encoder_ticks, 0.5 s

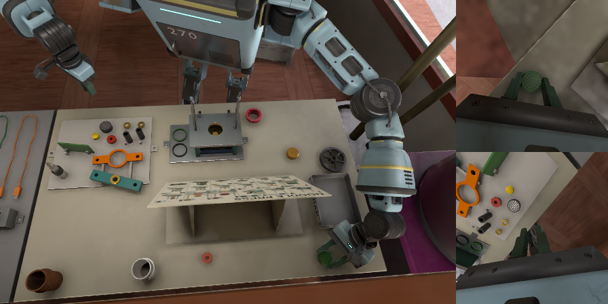R joints 142 72 -122 140 -88 80 -95, 330 -300 143, 0 0 -100, -34 -94 0, 17. L joints 98 59 -96 48 127 -54 -66, 603 543 16, 39 -32 -86, -64 -77 0, 39. Torso joints 431. Base. Camera 767 255 866, -43 -9 -90, -27 96 4
3666,2872,657,3637,1041,2962,962,17,3163,2717,951,2592,3493,1438,1292,39,431,0,0,2048

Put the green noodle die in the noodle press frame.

3666,2872,657,3638,1041,2962,961,17,3238,2747,942,2677,3406,1393,1329,30,431,0,0,2048
